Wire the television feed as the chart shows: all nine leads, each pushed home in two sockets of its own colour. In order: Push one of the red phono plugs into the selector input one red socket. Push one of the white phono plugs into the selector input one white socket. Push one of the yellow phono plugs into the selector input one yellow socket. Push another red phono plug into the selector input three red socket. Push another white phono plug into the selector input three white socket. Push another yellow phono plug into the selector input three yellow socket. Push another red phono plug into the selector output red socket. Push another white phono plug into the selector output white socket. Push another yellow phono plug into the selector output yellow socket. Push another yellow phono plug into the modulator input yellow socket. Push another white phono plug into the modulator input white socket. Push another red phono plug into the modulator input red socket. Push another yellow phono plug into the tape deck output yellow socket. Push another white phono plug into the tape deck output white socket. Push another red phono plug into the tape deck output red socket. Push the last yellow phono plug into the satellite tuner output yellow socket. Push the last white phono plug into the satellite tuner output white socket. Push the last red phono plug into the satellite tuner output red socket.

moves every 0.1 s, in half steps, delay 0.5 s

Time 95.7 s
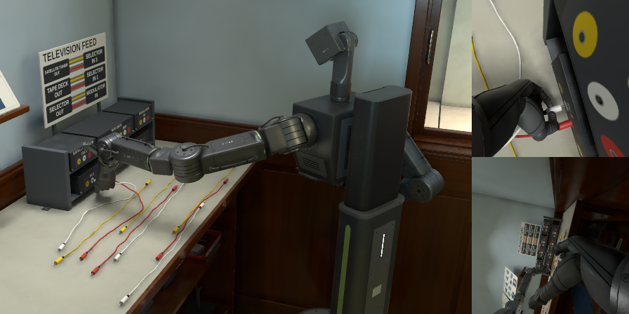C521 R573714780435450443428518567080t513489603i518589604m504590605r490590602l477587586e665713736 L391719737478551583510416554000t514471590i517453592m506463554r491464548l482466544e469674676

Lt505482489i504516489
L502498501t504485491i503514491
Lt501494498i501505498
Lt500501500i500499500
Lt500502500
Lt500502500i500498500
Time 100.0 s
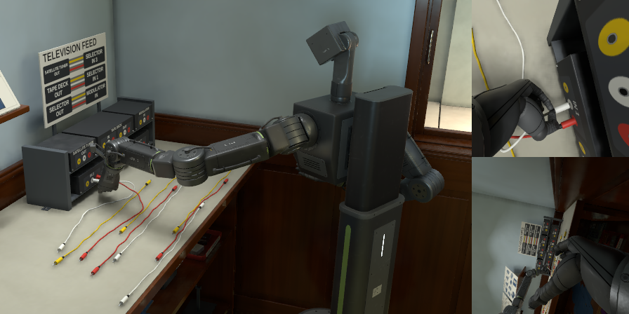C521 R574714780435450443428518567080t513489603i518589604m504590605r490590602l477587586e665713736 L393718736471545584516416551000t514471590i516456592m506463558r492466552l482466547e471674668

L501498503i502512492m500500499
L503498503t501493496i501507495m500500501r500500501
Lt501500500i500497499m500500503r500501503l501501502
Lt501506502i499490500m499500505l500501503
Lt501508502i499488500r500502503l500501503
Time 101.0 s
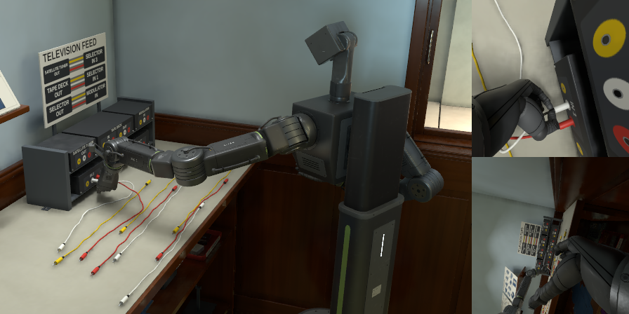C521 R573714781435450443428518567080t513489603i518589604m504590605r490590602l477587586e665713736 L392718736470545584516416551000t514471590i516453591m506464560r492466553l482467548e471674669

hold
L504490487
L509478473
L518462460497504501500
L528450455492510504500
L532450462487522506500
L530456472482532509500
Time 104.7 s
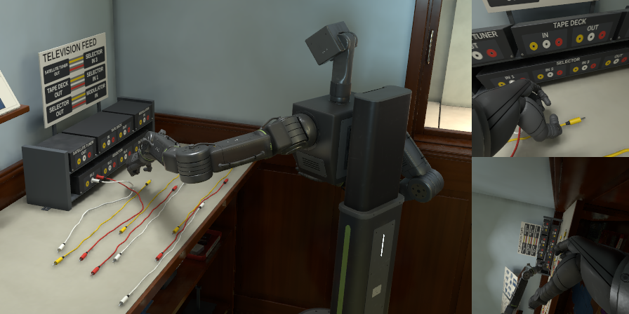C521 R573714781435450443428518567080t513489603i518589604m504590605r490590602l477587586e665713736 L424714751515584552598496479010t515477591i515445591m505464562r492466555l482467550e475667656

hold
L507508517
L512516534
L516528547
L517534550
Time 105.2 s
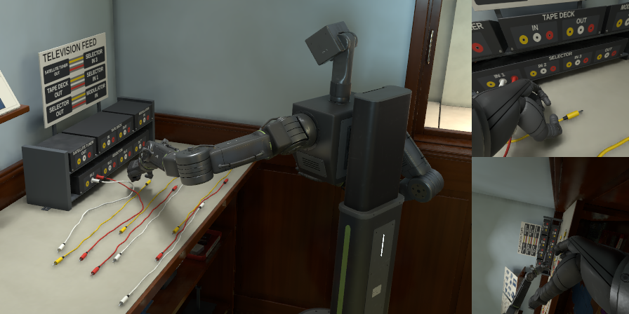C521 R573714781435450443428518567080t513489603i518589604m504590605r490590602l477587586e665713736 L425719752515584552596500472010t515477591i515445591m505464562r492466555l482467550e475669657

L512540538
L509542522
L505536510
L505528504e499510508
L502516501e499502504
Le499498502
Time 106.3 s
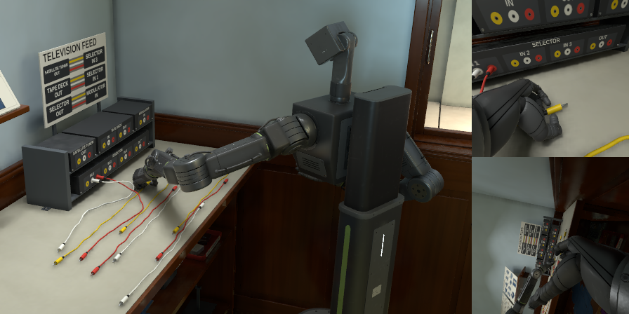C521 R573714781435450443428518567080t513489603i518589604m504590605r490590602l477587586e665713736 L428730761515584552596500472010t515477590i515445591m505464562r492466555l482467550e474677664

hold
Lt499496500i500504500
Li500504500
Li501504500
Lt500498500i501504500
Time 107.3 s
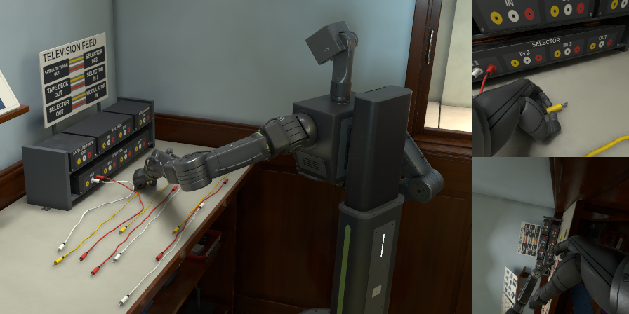C521 R573714781435450443428518567080t513489603i518589604m504590605r490590602l477587586e665713736 L428730761515584552596500472003t515472590i515451591m505464562r492466555l482467550e473677665

Lm500500497l500500498
hold
Lt500496499m500500497r500500498l500500498
hold
hold
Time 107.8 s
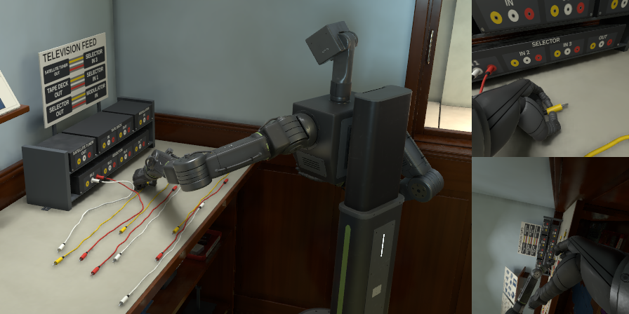C521 R573714781435450443428518567080t513489603i518589604m504590605r490590602l477587586e665713736 L428730761515584552596500472001t515472590i516453591m505464560r492466554l482467548e473677665

L502494501m500499498r500499498l500499498
L502486501
L502478501
L503470499t500497499i500503499r499499499l500499500
L501460496500498500500t500498499m500500501r499499500l500500501
L500448494498496499500
L498440489496486492500m500501502r500500501
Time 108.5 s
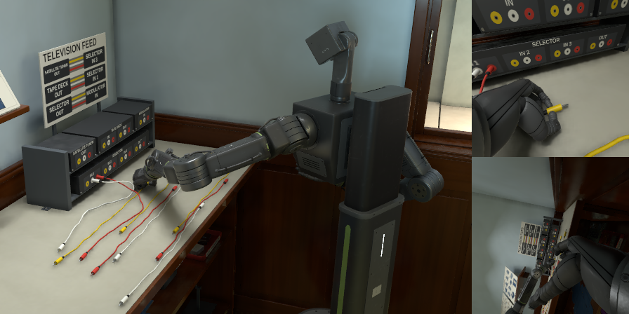C521 R573714781435450443428518567080t513489603i518589604m504590605r490590602l477587586e665713736 L428730761515584552596500472001t515472590i516453591m505463556r492466551l482467545e473677665

L493438483497476484500l500500501
L491444478494466479500
L487452475496462475500
L485460470496460473500
L482464465496460473500
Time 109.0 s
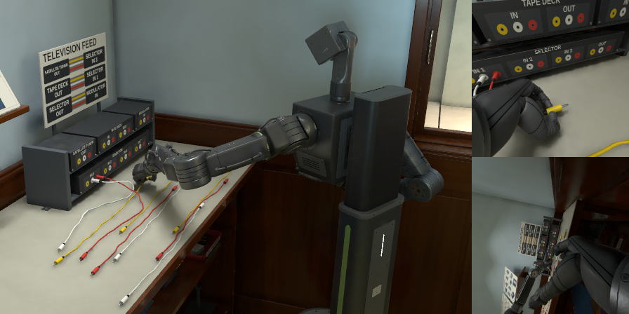C521 R573714781435450443428518567080t513489603i518589604m504590605r490590602l477587586e665713736 L428724761515584552596500473002t515472590i515452592m505463555r491465549l482466545e473674663

L482470460498460474500
L481474458498460474500
L481480456501460473500
L479482455503460473500
L479486455505460474500
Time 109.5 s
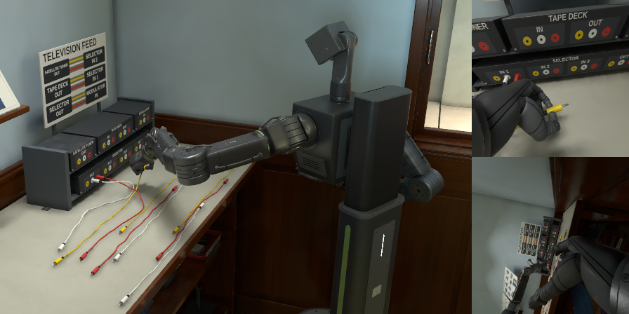C521 R573714781435450443428518567080t513489603i518589604m504590605r490590602l477587586e665713736 L425714756515583553599485495002t515472590i515453592m505464556r491465550l482466546e473671663

L479488455506460475500
L478490452506458475500
L478492452508458475500
L478492452510460476500
L477494454510460478500
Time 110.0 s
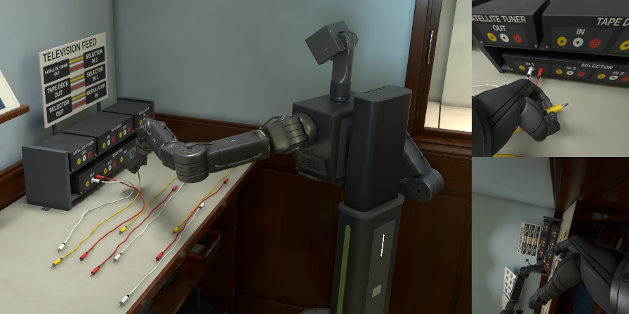C521 R573714781435450443428518567080t513489603i518589604m504590605r490590602l477587586e665713736 L421709748515581557591467523002t515472590i515453592m505464556r491465550l482466546e473668662

L475494456511460479500
L473496455513460479500
L472498457515460480500
L472498459515460480500
L469502462517458480500
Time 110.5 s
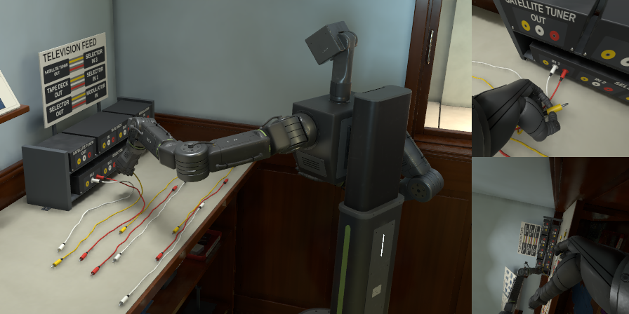C521 R573714781435450443428518567080t513489603i518589604m504590605r490590602l477587586e665713736 L416707738511575566574449545002t515472590i515453592m505464556r491465550l482466546e474666659

L467506468519458481500
L463512477520458484500t500496499i501504498
L461516489520460486500i501505498m500499500
L460522499522460486500i501505497m500499499r500500499l501500499
L461530508521462488500t501495498m500499498e489516526
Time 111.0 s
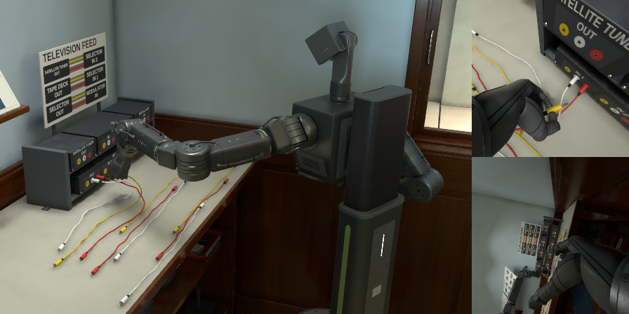C521 R573714781435450443428518567080t513489603i518589604m504590605r490590602l477587586e665713736 L409706730502567574550435557002t515472590i515453592m505464556r491465550l482466546e474665658

L465540511516470491500r500499498
L466544512510480495500l500499499
L476542509505488497500
L485534506
L493520502
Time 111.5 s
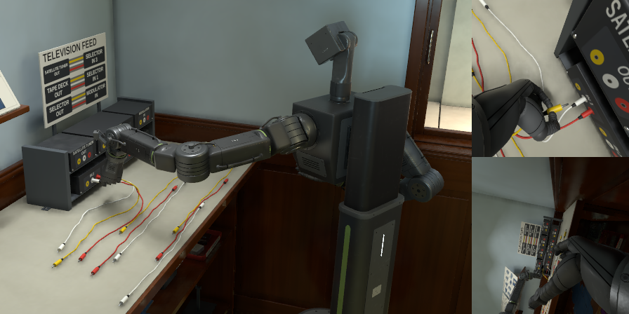C521 R573714781435450443428518567080t513489603i518589604m504590605r490590602l477587586e665712736 L401709726487556582524422557002t514472590i516453592m505463556r491465550l482466545e474667660

Lt500497499i500503499
Lm500500501r500501501l500501501
Lm500501502r500501502
hold
L502498501l501500501
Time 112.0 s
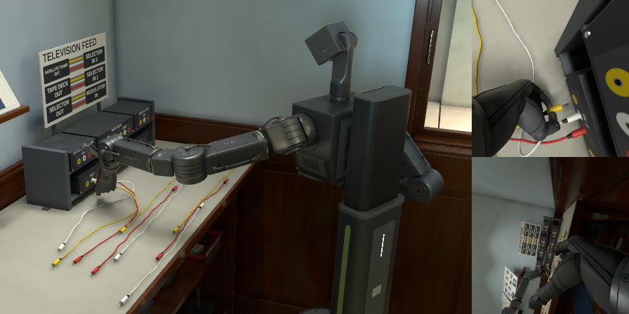C521 R573714781435450443428518567080t513489603i518589604m504590605r490590602l477587586e665713736 L394717728478550583511416554002t515472590i516453591m505462554r492464548l482465544e472671666

L499498502
L494498506
L489498507
L487498506
L491498503
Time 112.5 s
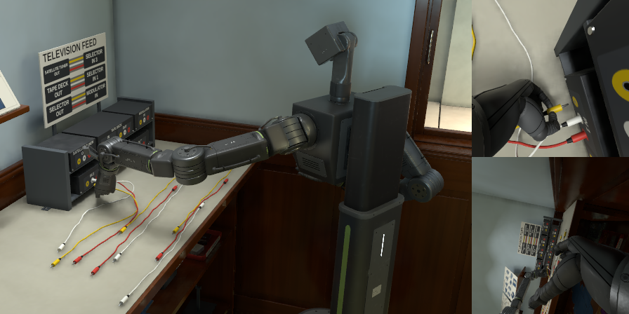C521 R573714781435450443428518567080t513489603i518589604m504590605r490590602l477587586e665713736 L393718728478550583511416554001t514472590i515453592m505463556r492465550l482466545e471672667

L492498504
L494496504
L493496502
hold
L497498501
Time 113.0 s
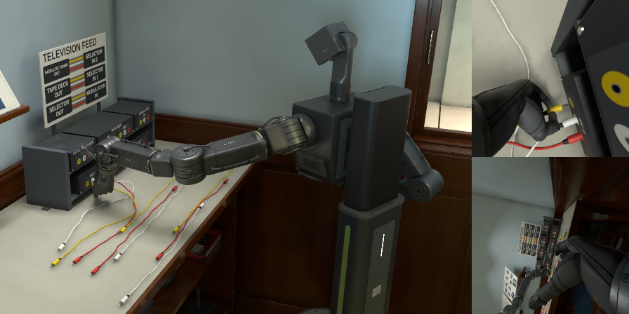C521 R573714781435450443428518567080t513489603i518589604m504590605r490590602l477587586e665713736 L391719729478551583511416554001t514472590i515453592m505464556r492465550l482466545e471673669

hold
hold
L500498500t501496499i501504498m500500501r500500501
L498498499t501493497i501507496m500499500r500500499
Lt502492497m500499498r500499498l500500499
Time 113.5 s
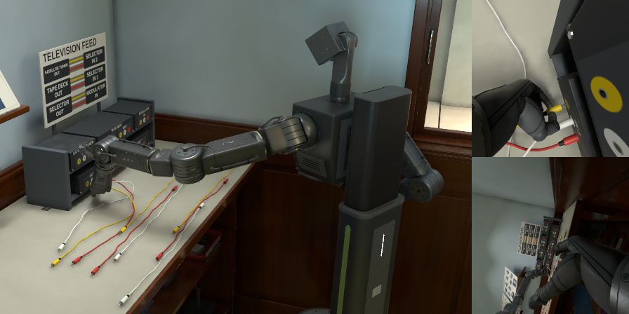C521 R573714781435450443428518567080t513489603i518589604m504590605r490590602l477587586e665713736 L390718729478551583511416554001t514472590i515453592m505464556r492465550l482466545e470673672

L496496501t502492496i502508495m500500498l500500498
L495496503t502490495i502510494m500500498r500499498
L492496504t502489494i502511493m500499498
L492498504t503488494i502512492m500499498r500500498l500499499
L492498506t503486493i501514491
Lt504485492i502515490
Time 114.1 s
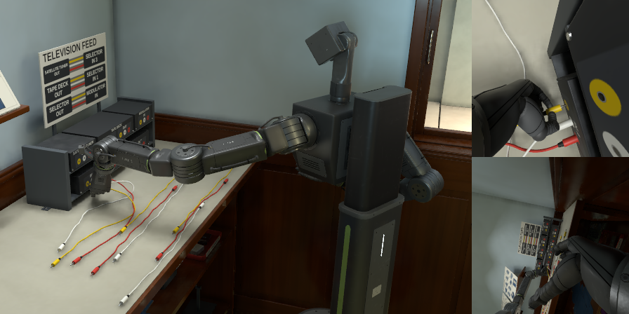C521 R573714781435450443428518567080t513489603i518589604m504590605r490590602l477587586e665713736 L389718729477550583511416554001t514471590i515453592m505463556r492465550l482466545e470673672

hold
hold
hold
L499498502t505481489i504518487
L502498501t504485492i503515491
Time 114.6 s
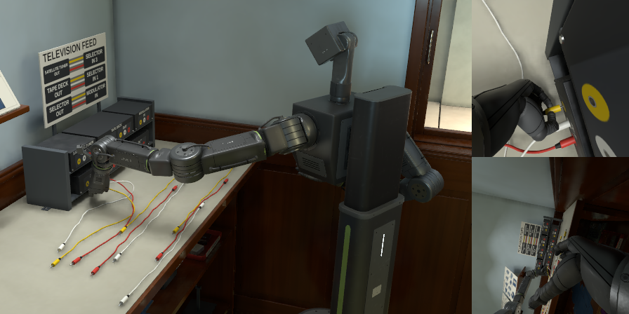C521 R573714780435450443428518567080t513489603i518589604m504590605r490590602l477587586e665713736 L388718730478550583511416554000t513471590i515453591m505462553r492464547l482465543e469673674

Lt501495498i501505498
Lt500501500i500499500
Lt500502500
Lt500502500i500498500
Lt500502500i499498500
Lt500506501i499493500m500500501r500501501l500501501
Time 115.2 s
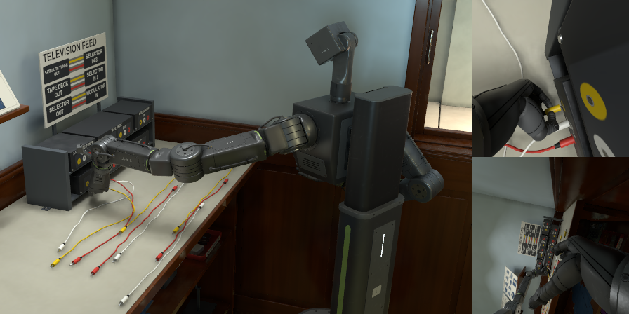C521 R573714781435450443428518567080t513489603i518589604m504590605r490590602l477587586e665713736 L388718730477550583511416554000t513471590i516453591m505462553r492464547l482465543e469673674

Lt501506501i499493500m500501505r500502503l500500502
Lt501503500m500502506r500501505l500502504
L502498501502500501500t502499500i500498500m500501506r500501504l500501503
L503498499t501498500m500500505l501501504
L510498495502498507500r500500502l501501503
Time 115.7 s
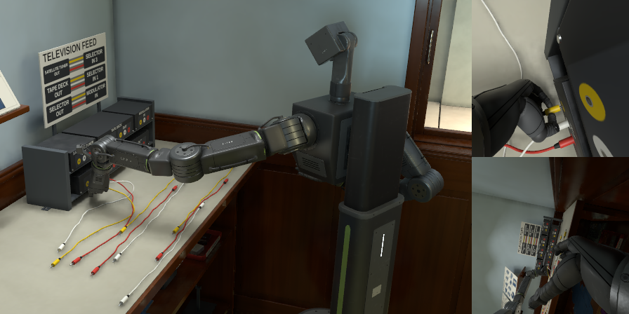C521 R573714781435450443428518567080t513489603i518589604m504590605r490590602l477587586e665713736 L388718730477550583511416554005t513474590i515450592m505462553r492464547l482465543e469673674

L520498492504496512500r500500502
L526498492506494515500m500500501
L526498492506496513500m500500501r500500502l500500501
L520498496
Lr500500502
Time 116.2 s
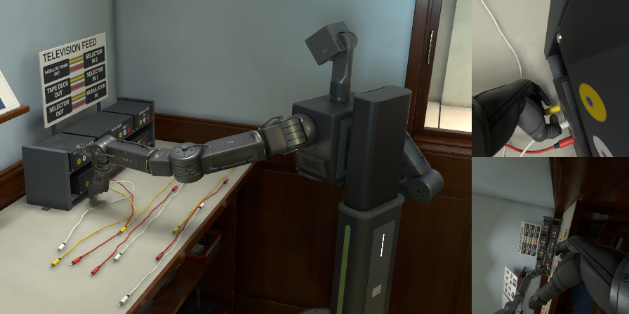C521 R573714781435450443428518567080t513489603i518589604m504590605r490590602l477587586e665713736 L388718730477550584512416553010t514477591i515444592m505464561r492466552l482467548e469674674

hold
hold
hold
Lt500496500i500505500
hold
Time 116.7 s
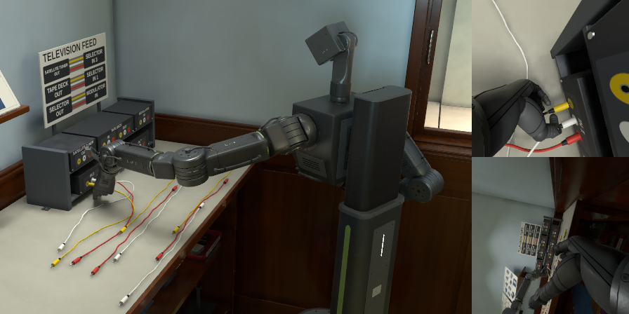C521 R573714781435450443428518567080t513489603i518589604m504590605r490590602l477587586e665713736 L391718728471545584517416551010t514476591i515444592m505463562r492466555l482467550e472672665

Lt500496500i500505500
Li500505500
Li501505500
Lt500499500i501505500
Lt500497500i501505500
Lt500496500i500505500
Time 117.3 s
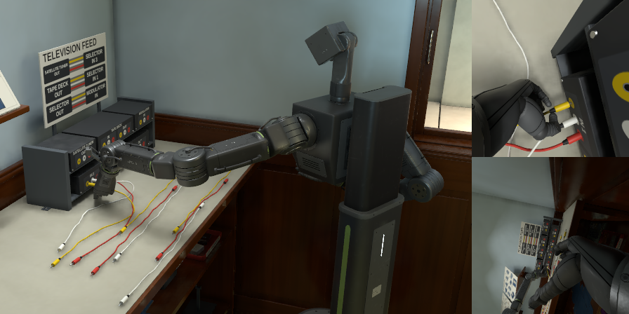C521 R573714781435450443428518567080t513489603i518589604m504590605r490590602l477587586e665713736 L392718729471545585517416551005t514473591i515448592m505463562r492466556l482467550e472672664

Lt500496500i500501500
Lt501492496i501508495m500500499r500500499l500500499
Lt503484489i504516488m500500497r500500497l500500498
Lt504479484i505521482
L500498500i505520483m500500497l501500498
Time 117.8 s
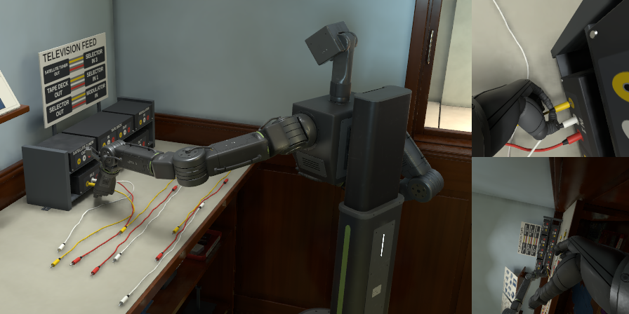C521 R573714781435450443428518567080t513489603i518589604m504590605r490590602l477587586e665713736 L392718729471545585517416551000t514471591i516454592m505463562r492466556l482467550e472672664

L493498502t503481487i505519485m500500497r500500498l501499498
L489498502t502486491i503515490r500500498
L486496504m500500497r500500498l500500498
L484496503t503484490i504516488r500500498l500500498
L482496504t503482489i504518487m500500497r500500498
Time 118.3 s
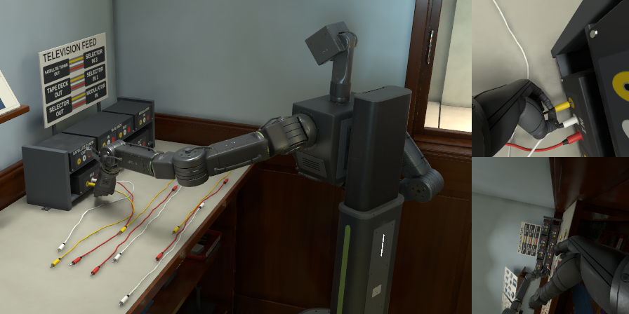C521 R573714781435450443428518567080t513489603i518589604m504590605r490590602l477587586e665713736 L392718729471545585517416551000t515469590i516456592m505463560r492466553l482467548e472672664

L482498504t504480487i505519485r500500498l500500498
L484498503t504480486i505520484m500500498r500499498l500499498
L484496503501498503500m500499498
hold
L489498502
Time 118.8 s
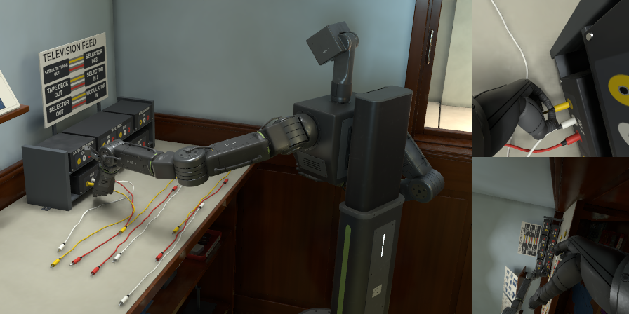C521 R574714780435450443428518567080t513489603i518589604m504590605r490590602l477587586e665713736 L390718729471545585517416551000t514469590i516455592m506463556r492466550l482467545e472673666

L496498501r499499499l500499500
L500500500t503482488i504518486m500500501r499499500
Lt502492495i502507494m500501504r500500503l500500501
Lt501503499i500494499m500502507l501502505
Lt501508501i499489500m500500506r500501507l501502506
